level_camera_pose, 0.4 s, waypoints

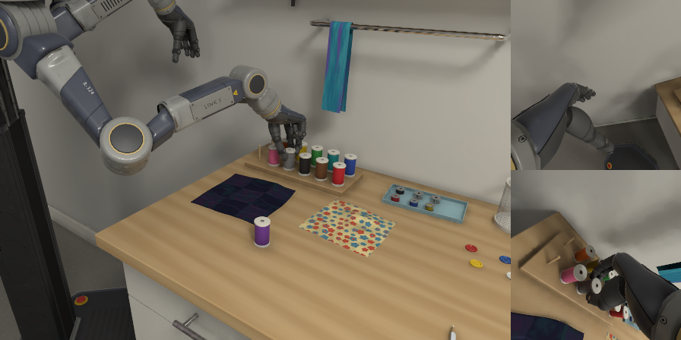R 90 403 946, 24 96 -13, 59 -4 80, 27, tips 14 23 125, 24 65 126, 6 65 125, -10 42 56, -22 42 51. L -192 194 1135, 5 100 -6, -32 -4 -95, 96, tips 15 12 123, 21 -106 124, 4 -106 125, -13 -107 122, -28 -104 102. Camera 1364, 0 43 90, 100 0 0
R522601487524596487559496580027t500500500i500500500m500500500r500500500l500500500 L452548534505600494468496405096t500500500i500500500m500500500r500500500l500500500

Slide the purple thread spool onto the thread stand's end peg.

R520588482525596486559496580055t501488499i500517499m500516500r500498506l500498505
